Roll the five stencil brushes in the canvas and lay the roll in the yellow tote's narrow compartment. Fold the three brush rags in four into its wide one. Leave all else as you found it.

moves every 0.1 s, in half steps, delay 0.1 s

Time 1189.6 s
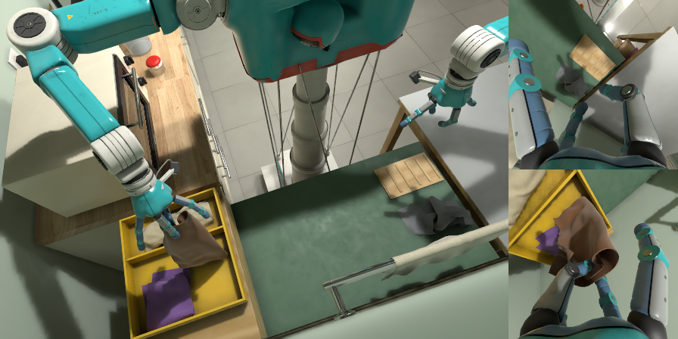C561 R435655297521587455536450421000t500493625i576500621m500506628r424500622e382591378 L597674374501600497474503597028t500521623i596500609m500479623r407500611e659625413

R506514475
R508512471
R510514470498502501500
R507516470497502500500
R507518470497502500500
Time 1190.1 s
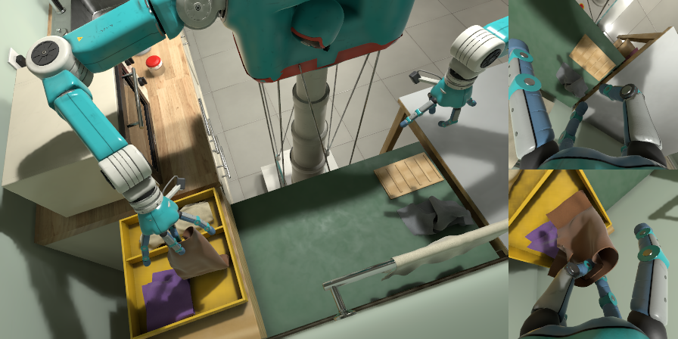C561 R437659289520587454535450421000t500493625i576500621m500506628r424500622e385602372 L597674374501600497474503597028t500521623i596500609m500479623r407500611e659625413

R508518468497502500500
R510520470499502498500
R510520470499502498500
R508518471497504500500
R506520472
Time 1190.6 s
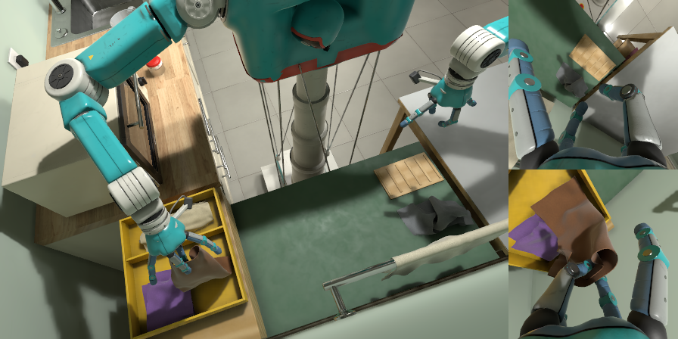C561 R439665280520586452533448421000t500493625i576500621m500506628r424500622e390611366 L597674374501600497474503597028t500521623i596500609m500479623r407500611e659625413

R506520472
R508520474499502498500
R508518474497504500500
R507518477
R507516480
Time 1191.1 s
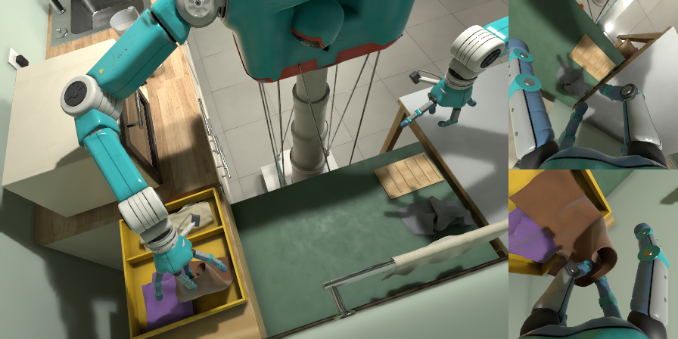C561 R442672273519585451531447421000t500493625i576500621m500506628r424500622e395618361 L597674374501600497474503597028t500521623i596500609m500479623r407500611e659625413

R505518481499502498500
R505516481
R504516482498502501500
R503516485498502501500
R505516486
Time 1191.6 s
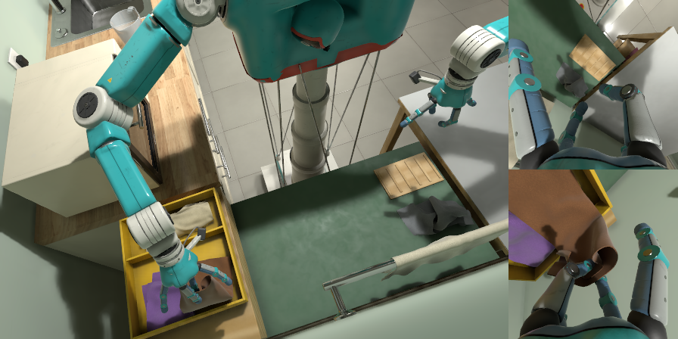C561 R443678267518585450529447421000t500493625i576500621m500506628r424500622e400622358 L597674374501600497474503597028t500521623i596500609m500479623r407500611e659625413

R505514486
R503512485
R503514488499502498500
R504512489
R501506494
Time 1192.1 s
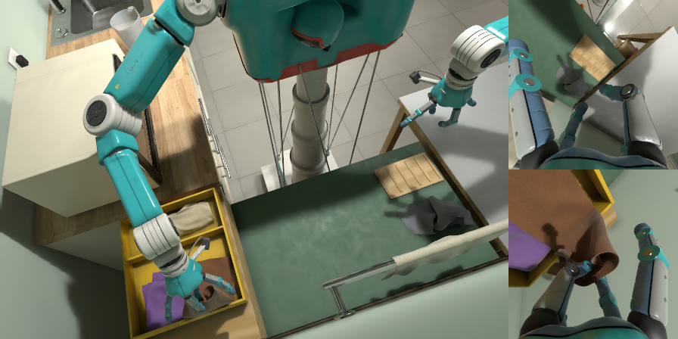C561 R444682263519584449528446421000t500493625i576500621m500506628r424500622e404625355 L597674374501600497474503597028t500521623i596500609m500479623r407500611e659625413

hold
hold
hold
R501498502
hold
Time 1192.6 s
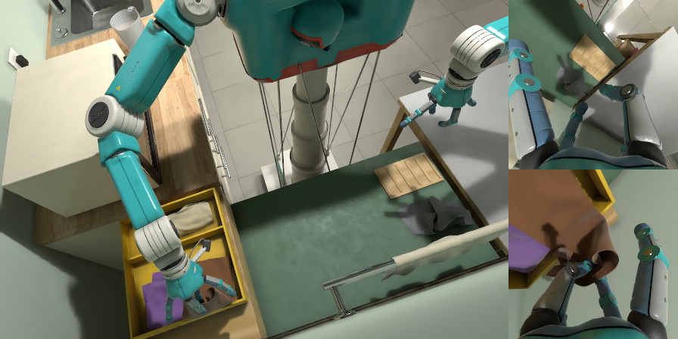C561 R444682263519584449528446421000t500493625i576500621m500506628r424500622e404626355 L597674374501600497474503597028t500521623i596500609m500479623r407500611e659625413

hold
R498496501
hold
hold
Re494484495
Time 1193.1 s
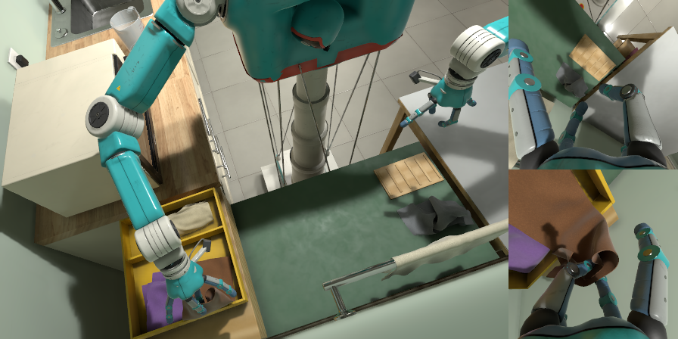C561 R444682263519584449528446421000t500493625i576500621m500506628r424500622e404626355 L597674374501600497474503597028t500521623i596500609m500479623r407500611e659625413

Re491470489
Re493464488
R501496502e496464488
Re497464487
Re499466488
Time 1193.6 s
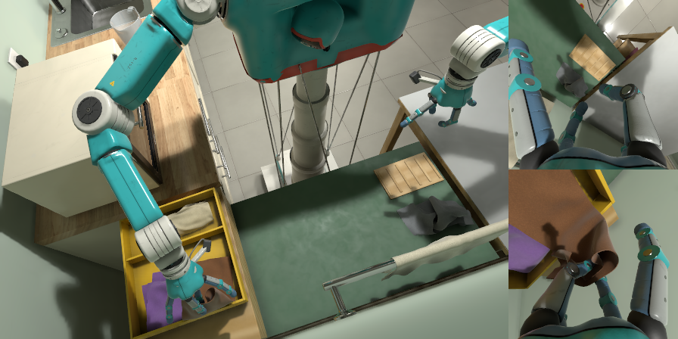C561 R444682263518584449528446421000t500493625i576500621m500506628r424500622e402616352 L597674374501600497474503597028t500521623i596500609m500479623r407500611e659625413

Re500472490
hold
hold
hold
hold
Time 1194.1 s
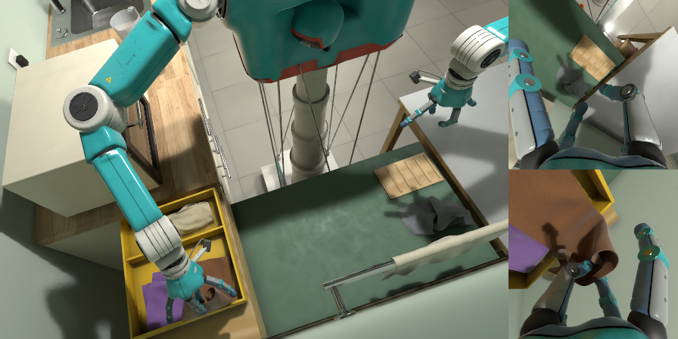C561 R444682263519584449528446421000t500493625i576500621m500506628r424500622e402613350 L597674374501600497474503597028t500521623i596500609m500479623r407500611e659625413

hold
hold
hold
hold
R498504501
R498510501
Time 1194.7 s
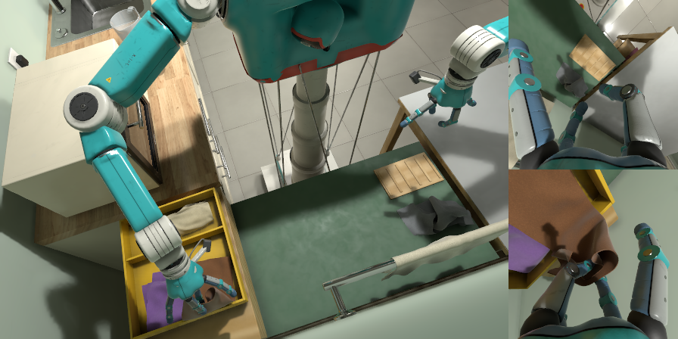C561 R444682263519584449528446421000t500493625i576500621m500506628r424500622e403613350 L597674374501600497474503597028t500521623i596500609m500479623r407500611e659625413

R501512502501502502500
R500510503
R498506504503502500500
R498504507503502500500
R497500515503502500500
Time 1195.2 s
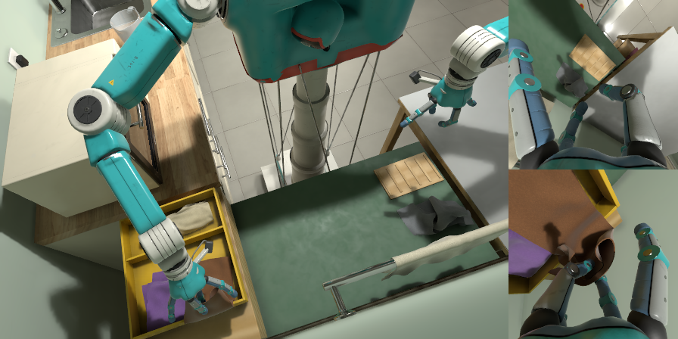C561 R444686263517585450527448419000t500493625i576500621m500506628r424500622e403614350 L597674374501600497474503597028t500521623i596500609m500479623r407500611e659625413

R495500526503502500500
R493500533503502500500
R490500536
R491502535504502502500
R494504532
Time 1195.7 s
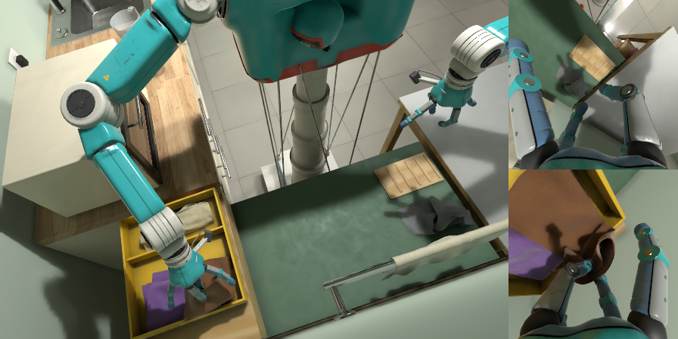C561 R442686272515587453526450417000t500493625i576500621m500506628r424500622e399613354 L597674374501600497474503597028t500521623i596500609m500479623r407500611e659625413

R492508532503502500500
R492510532503504500500
R493512530503504500500
R493514530504502502500
R492514529504502502500
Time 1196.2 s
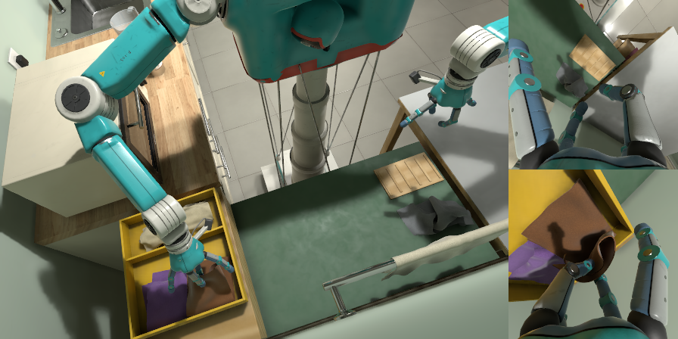C561 R440690280513588455525453415000t500493625i576500621m500506628r424500622e395612358 L597674374501600497474503597028t500521623i596500609m500479623r407500611e659625413

R494514528503502500500
R494514528503502500500
R494514528503502500500
R495514524503502500500
R496514521
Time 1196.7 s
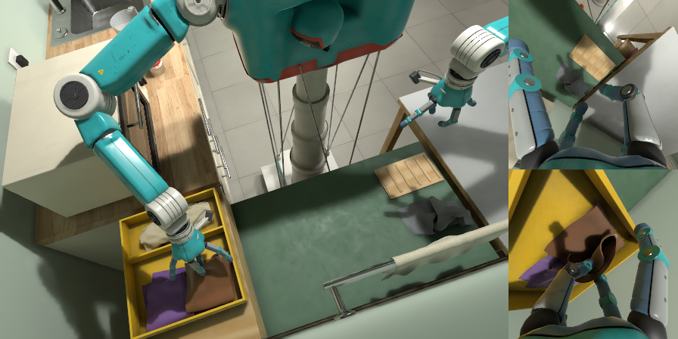C561 R438695287512589457523455414000t500493625i576500621m500506628r424500622e393613361 L597674374501600497474503597028t500521623i596500609m500479623r407500611e659625413

R497512515503500500500
R497510512
R497510510
R499510508
R499508506e502502499
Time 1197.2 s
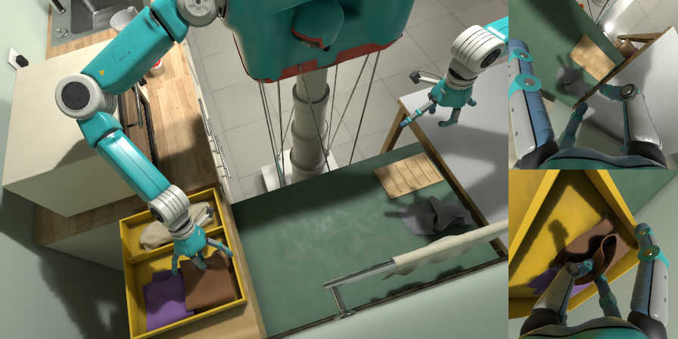C561 R438699290512590458523457413000t500493625i576500621m500506628r424500622e393614362 L597674374501600497474503597028t500521623i596500609m500479623r407500611e659625413

R499508506e502502499
Re500500500
hold
hold
hold
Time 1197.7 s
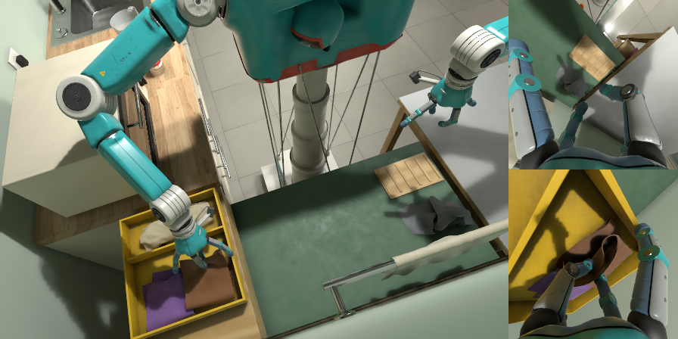C561 R438700291512590458523456413000t500493625i576500621m500506628r424500622e393614362 L597674374501600497474503597028t500521623i596500609m500479623r407500611e659625413

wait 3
Rt500505496m500487494
Rt500494500m500504501
hold
Rt500494499
Rt500494499m500505501
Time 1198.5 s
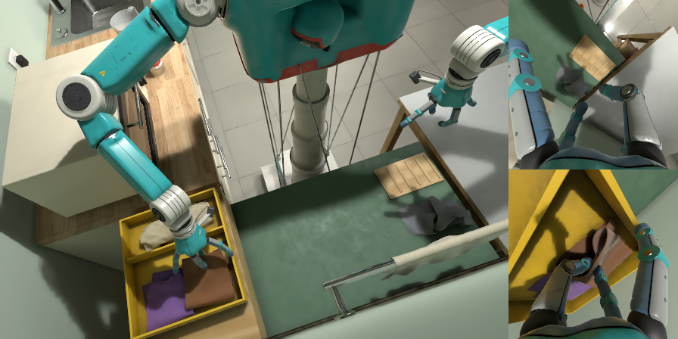C561 R438700291512590458523456413008t500488625i576500621m500509628r424500622e393614362 L597674374501600497474503597028t500521623i596500609m500479623r407500611e659625413

Rt500494499m500505501
Rt500494499
Rm500505501
Rm500505501
hold
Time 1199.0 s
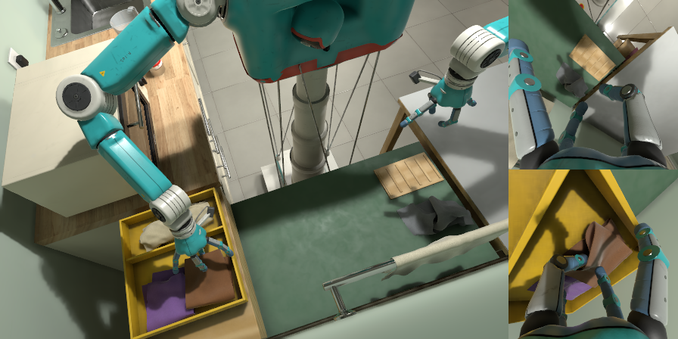C561 R438700291512590458523456413021t500481623i576500621m500515629r424500622e393614362 L597674374501600497474503597028t500521623i596500609m500479623r407500611e659625413

Rm500505500
Rm500505500
hold
Rm500505500
Rm500505500
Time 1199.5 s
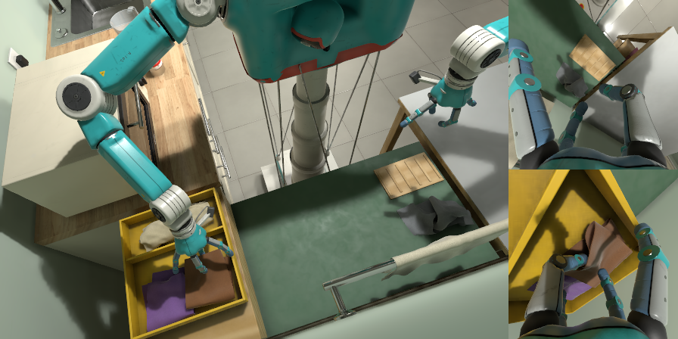C561 R438700291512590458523456413027t500480623i576500621m500521630r424500622e393614362 L597674374501600497474503597028t500521623i596500609m500479623r407500611e659625413

R498498504m500505500
R499498508m500505500
R497496512m500505500
R495496514m500505499
R497496515m500505499
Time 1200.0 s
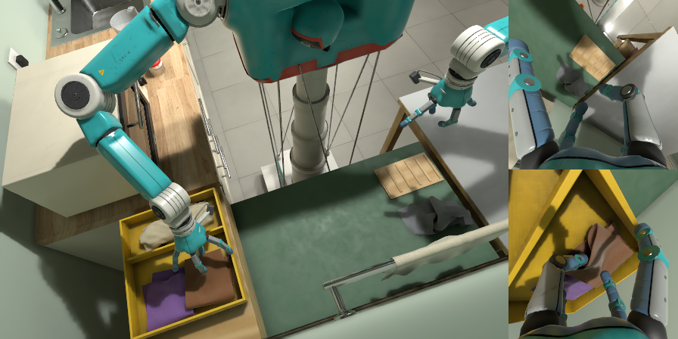C561 R437700293512590458523456413033t500480623i576500621m500527629r424500622e392614363 L597674374501600497474503597028t500521623i596500609m500479623r407500611e659625413

R496496518m500505499
R496494518m500505499
R495490516m500505499
R495482516m500504499
R495472514m500504499
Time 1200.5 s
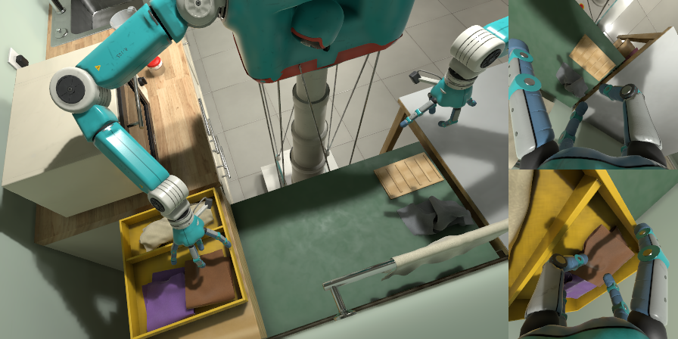C561 R436698297512590458523456413040t500480623i576500621m500533628r424500622e389611366 L597674374501600497474503597028t500521623i596500609m500479623r407500611e659625413

R497464510m500504499
R500462503
R502462499m500502499
R502466496m500500499
R501470494m500499499
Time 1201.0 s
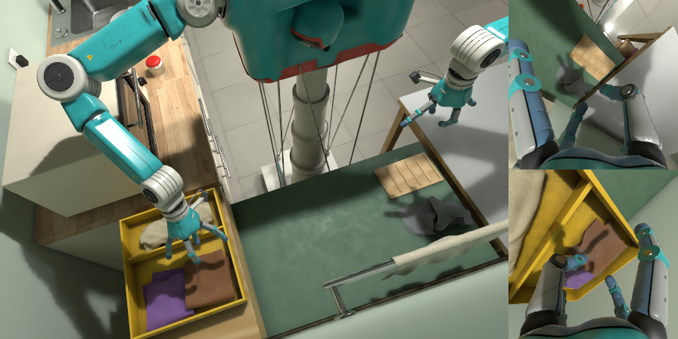C561 R436689298512590458523456413043t500480623i576500621m500537626r424500622e388605367 L597674374501600497474503597028t500521623i596500609m500479623r407500611e659625413

R502470493m500498499
R502478493m500498498
R500490497
Rm500498498
Rm500497498
Rm500498499
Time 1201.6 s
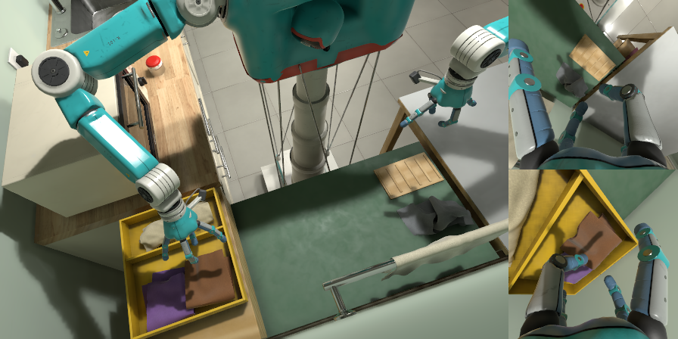C561 R436685296512590458523456413039t500480623i576500621m500533624r424500622e387602367 L597674374501600497474503597028t500521623i596500609m500479623r407500611e659625413

R503486500
R507466500
R513450500
R517446499
R522444499
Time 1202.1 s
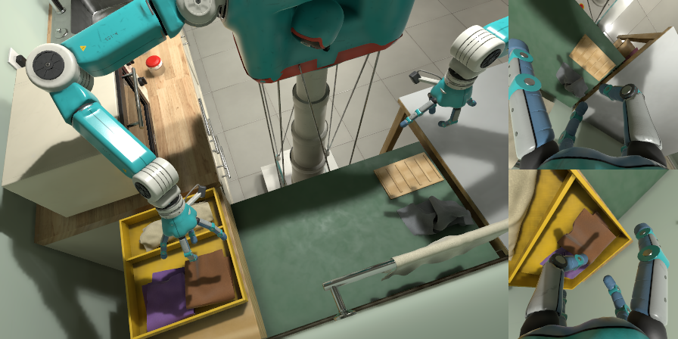C561 R439674296512590458523456413038t500480623i576500621m500532623r424500622e387598367 L597674374501600497474503597028t500521623i596500609m500479623r407500611e659625413

R527442499
R536440500
R541442501
R551444501
R561444501
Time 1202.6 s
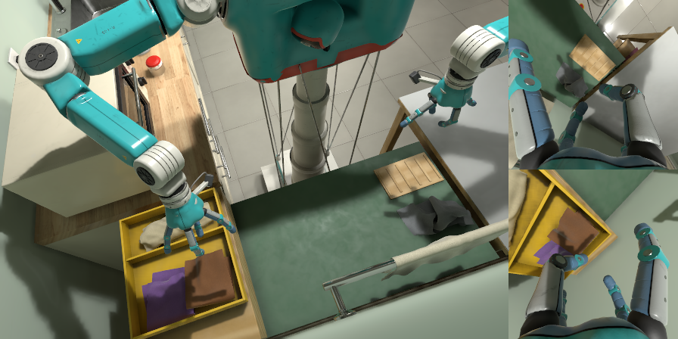C561 R449660296512590458523456413038t500480623i576500621m500532623r424500622e389595363 L597674374501600497474503597028t500521623i596500609m500479623r407500611e659625413

R570446502e528502458
R578450503
R582456505
R583460507
R580466506
